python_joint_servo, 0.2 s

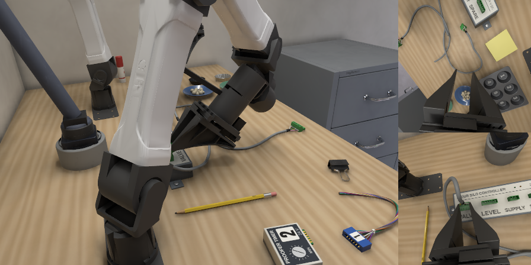R joints 33 26 107 86 68 25, 169 -131 827, -69 -1 -72, -1 100 -1, 20. L joints 19 -7 108 74 75 66, 265 145 909, 0 -27 -96, -73 65 -19, 32. Camera 59 -631 1103, 27 85 -45, 94 -33 -5
right.servo_j([0.584, 0.460, 1.866, 1.495, 1.190, 0.443])
right.gripper.move(0.020)
left.servo_j([0.323, -0.121, 1.887, 1.283, 1.315, 1.159])
left.gripper.move(0.032)

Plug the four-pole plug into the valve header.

right.servo_j([0.584, 0.464, 1.865, 1.494, 1.190, 0.444])
right.gripper.move(0.010)
